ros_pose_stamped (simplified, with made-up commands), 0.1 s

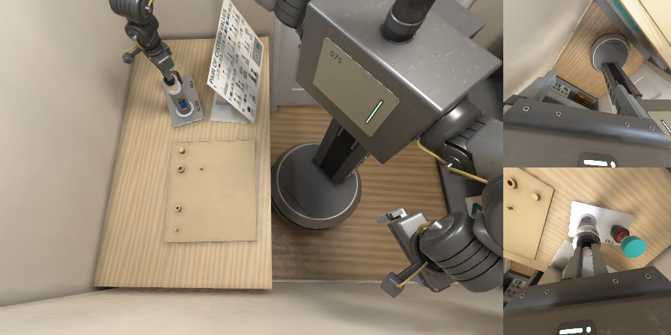R 408 -536 247, 0 0 -100, 8 -100 0, 18. L 304 317 471, -11 0 -99, -23 -97 3, 110. Base. Camera 530 178 1045, -17 -29 -94, -79 62 -5
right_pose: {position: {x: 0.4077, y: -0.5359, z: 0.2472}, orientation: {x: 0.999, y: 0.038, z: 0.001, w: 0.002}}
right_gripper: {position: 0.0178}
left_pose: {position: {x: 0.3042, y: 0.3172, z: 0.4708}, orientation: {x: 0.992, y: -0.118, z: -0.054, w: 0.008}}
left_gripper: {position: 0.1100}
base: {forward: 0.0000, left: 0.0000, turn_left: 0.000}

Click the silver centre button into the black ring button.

right_pose: {position: {x: 0.4077, y: -0.5361, z: 0.2379}, orientation: {x: 0.999, y: 0.038, z: 0.002, w: 0.001}}
right_gripper: {position: 0.0086}
left_pose: {position: {x: 0.3042, y: 0.3169, z: 0.4709}, orientation: {x: 0.992, y: -0.118, z: -0.053, w: 0.009}}
base: {forward: 0.0000, left: 0.0001, turn_left: 0.000}
